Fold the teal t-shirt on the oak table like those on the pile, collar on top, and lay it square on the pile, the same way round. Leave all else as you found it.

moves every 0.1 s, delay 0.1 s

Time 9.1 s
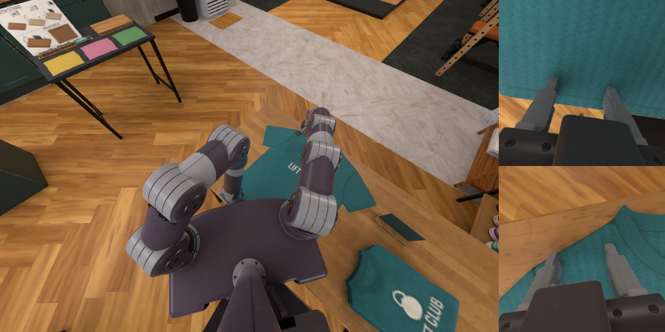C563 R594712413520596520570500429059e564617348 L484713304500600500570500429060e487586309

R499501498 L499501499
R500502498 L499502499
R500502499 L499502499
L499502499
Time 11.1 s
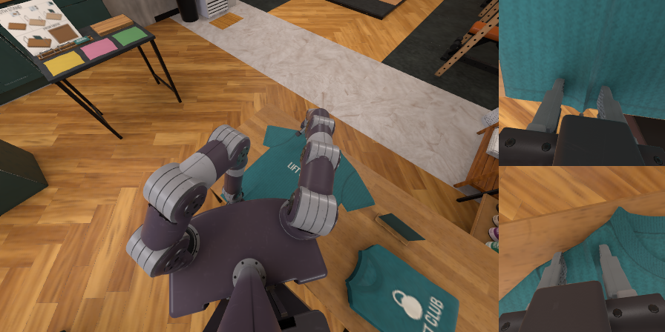C563 R594713414520596520570500429045e564618348 L484714305500600500570500429045e487587310

R500501498500500501494 L499501499500499500495
hold
R499502499500500500495 L499502499500500500495
hold
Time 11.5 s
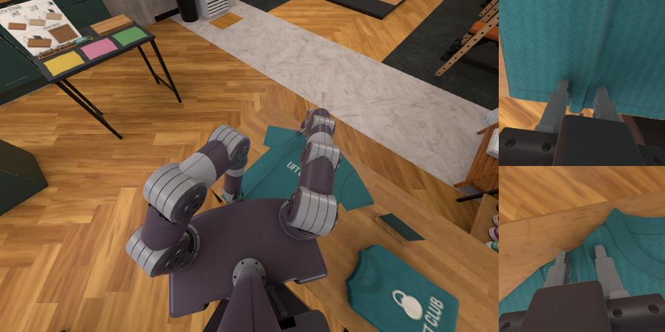C563 R594713414520596520570500429035e564618348 L484714305500600500570500429035e487587310

R499502498500500500495 L499501499500500500494
hold
R499502498500500500494 L500502499500500500495
hold
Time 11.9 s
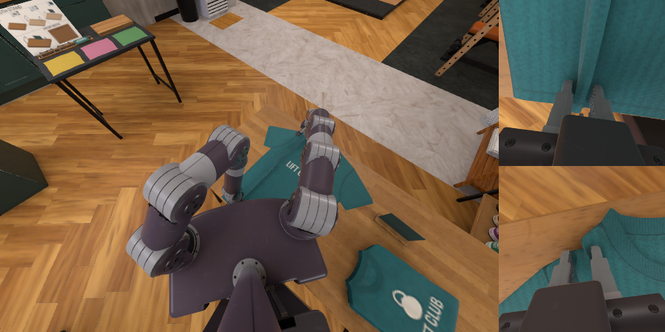C563 R594713414520596520570500429025e564618348 L484714305500600500570500429025e487587310

R499502498500500500495 L499501499500500500494
hold
R499502498500500500495 L499502499500500500494
hold
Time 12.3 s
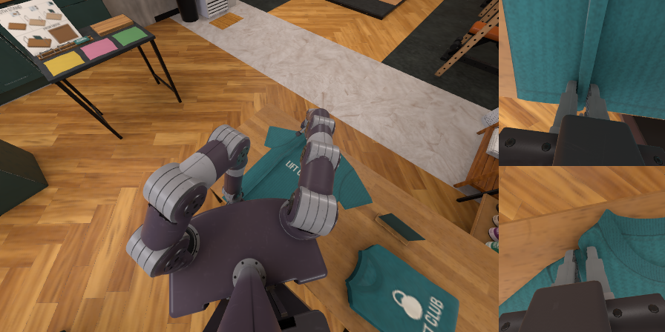C563 R594713414520596520570500429015e564618348 L484714305500600500570500429016e487587310

R499501498500500500496 L499502499500500500497
hold
R499502499 L499501499
hold
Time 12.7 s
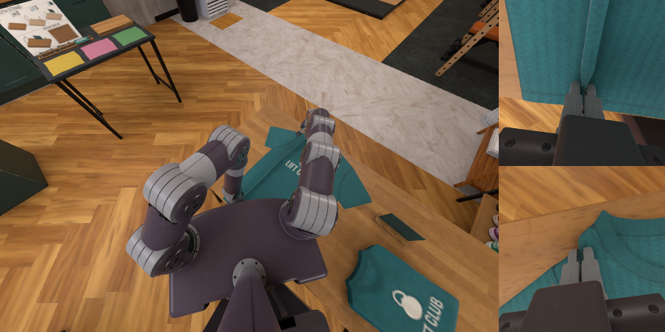C563 R594713414520596520570500429007e564618348 L484714305500600500570500429007e487587310

hold
L499502499
hold
hold
hold
hold
L499501499
hold
L499502499
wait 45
R498498499500500501500 L497497501
R496495500 L495492502
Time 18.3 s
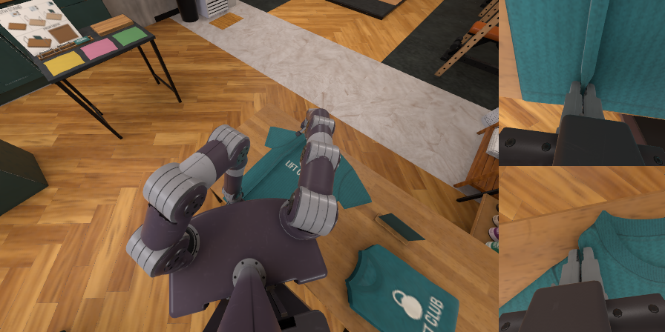C563 R594713414520596520570500429007e564618348 L484714305500600500570500428006e487587310

R494489502501500501500 L492487504501499501500
R493484503502500502500 L490484504502500502495
R491480504503501503500 L487482506502501502500
R488479504503502503500 L484480509503501503500
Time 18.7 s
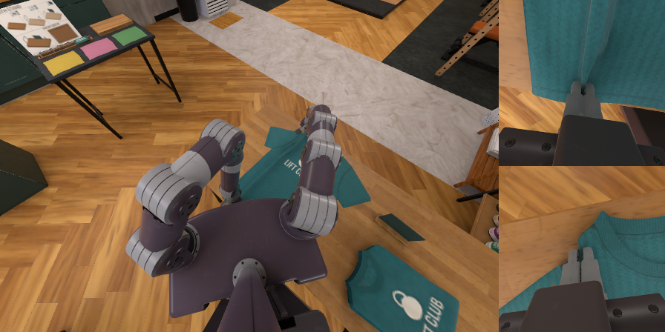C563 R592709414518596521570503429006e564614348 L480708306498600502570502429004e484582309

R486477506503502503500 L479479513504502504500
R485477507504502504500 L476479515504502504500
R486477506505502504500 L475479516505503504500
R487476505505503505500 L475478516505503505500
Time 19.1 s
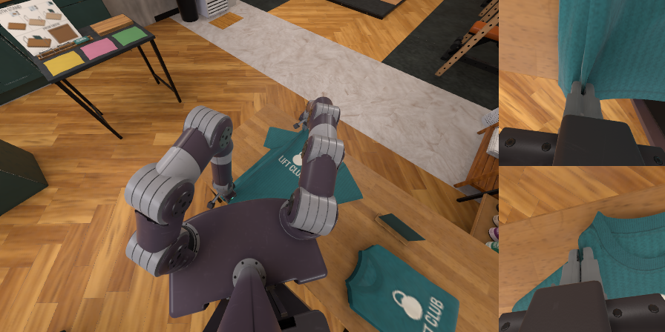C563 R586700418514596526567510427006e562605349 L472699313494600507568509427004e477573311

R488475503505503505500 L475477515506503506500
R489475502506504505500 L475477515506503506500
R489475500506504505500 L474476517507504506500
R489475499506504506500 L474476517507505506500
